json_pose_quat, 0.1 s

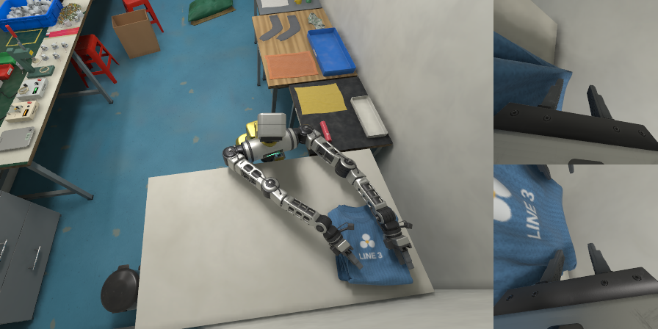R 746 125 915, 89 37 -29, 35 -12 93, 46. L 810 318 911, 93 3 -36, 36 -13 93, 46. Base. Camera 709 -298 1981, -47 11 -88, 31 95 -4
{"right": {"position": [0.746, 0.125, 0.915], "rotation": [0.267, 0.525, 0.606, 0.534], "gripper": 0.046}, "left": {"position": [0.810, 0.318, 0.911], "rotation": [0.365, 0.613, 0.550, 0.435], "gripper": 0.046}, "base": [0.000, 0.000, 0.000]}

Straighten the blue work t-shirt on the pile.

{"right": {"position": [0.744, 0.125, 0.919]}, "left": {"position": [0.808, 0.319, 0.914], "rotation": [0.363, 0.614, 0.552, 0.432]}}
